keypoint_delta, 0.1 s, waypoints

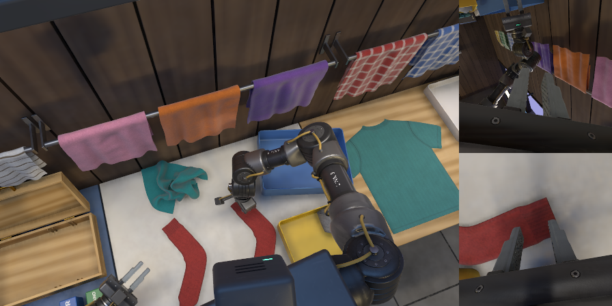R 49 1242 358, 0 100 0, -55 0 84, 35. L -259 1095 113, 67 0 75, -69 -39 61, 19. Camera 1284, 0 91 42, 100 0 0

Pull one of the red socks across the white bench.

R500500500498500504502499496 L500499501
